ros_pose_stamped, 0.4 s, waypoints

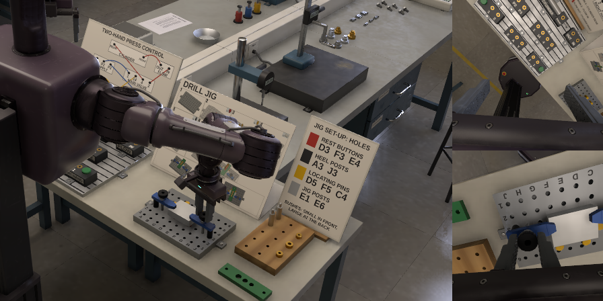R 357 -285 92, 0 -1 -100, 25 97 -1, 28. L 367 250 454, 0 0 -100, 64 -77 0, 110. Base. Camera -858 -992 1274, 73 39 -57, 52 -85 8
right_pose: {position: {x: 0.3567, y: -0.2853, z: 0.0925}, orientation: {x: -0.127, y: -0.992, z: 0.003, w: 0.001}}
right_gripper: {position: 0.0283}
left_pose: {position: {x: 0.3672, y: 0.2497, z: 0.4536}, orientation: {x: 0.940, y: 0.341, z: 0.001, w: 0.000}}
left_gripper: {position: 0.1100}
base: {forward: 0.0000, left: 0.0000, turn_left: 0.000}

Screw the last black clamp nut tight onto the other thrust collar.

right_pose: {position: {x: 0.3568, y: -0.2852, z: 0.0909}, orientation: {x: -0.132, y: -0.991, z: 0.003, w: 0.001}}
right_gripper: {position: 0.0433}
left_pose: {position: {x: 0.3673, y: 0.2495, z: 0.4535}, orientation: {x: 0.940, y: 0.341, z: 0.001, w: 0.000}}
base: {forward: -0.0001, left: 0.0000, turn_left: 0.000}
